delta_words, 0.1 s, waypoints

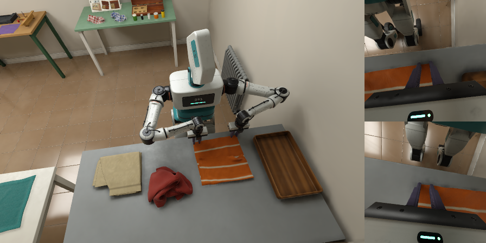R 55 1128 611, -1 100 5, 99 0 16, 28. L 330 1128 661, -1 100 8, 99 0 16, 27. Base. Camera 1143, -3 82 58, 100 4 0

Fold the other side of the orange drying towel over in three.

R right 3 down 2 close 10 L left 3 down 2 near 1 tipaway 1 close 10 B500500500
